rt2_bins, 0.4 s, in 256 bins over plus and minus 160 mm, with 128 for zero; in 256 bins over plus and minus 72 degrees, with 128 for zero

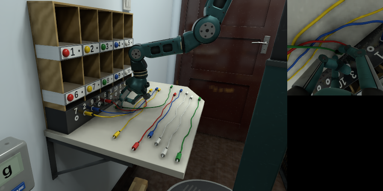R 409 213 12, 39 34 -86, 65 56 51, 29, tips 0 29 107, 17 10 152, -17 10 152. Base. Camera -150 751 353, 60 -72 -35, -76 -65 4

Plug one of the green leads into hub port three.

0 128 128 124 128 128 128 204 128 128 128 128 128 128 128 128 128 128 128 128
